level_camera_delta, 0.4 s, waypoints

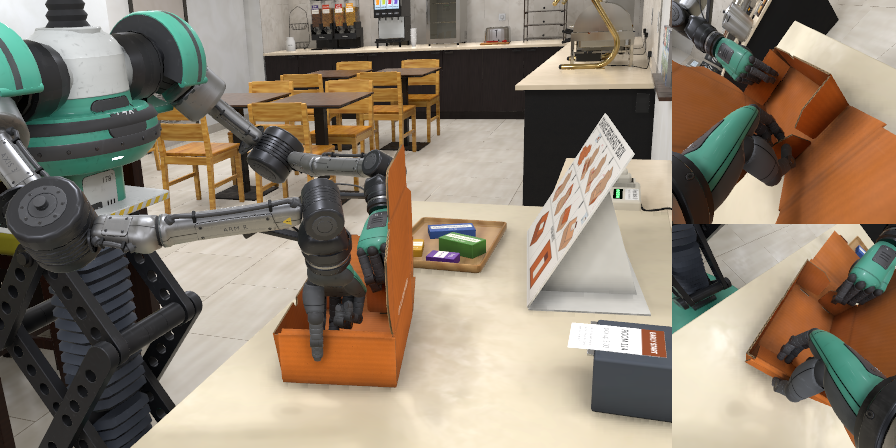R -44 446 907, -10 96 -24, 18 26 95, 29, tips 16 28 124, 24 70 125, 7 73 125, -10 41 61, -22 40 55. L 54 454 1120, 17 97 -16, 34 10 94, 0, tips 21 -37 106, 19 -51 107, 7 -45 62, -10 -43 56, -22 -42 50. Base. Camera 495, -2 28 96, 100 5 0

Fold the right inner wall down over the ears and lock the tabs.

R499502495500500500485t501516495i499490498m499487496r500500500l501500499 L500506502500500500500t503481489i504517488m500500500r500501500l500500500 B500500500
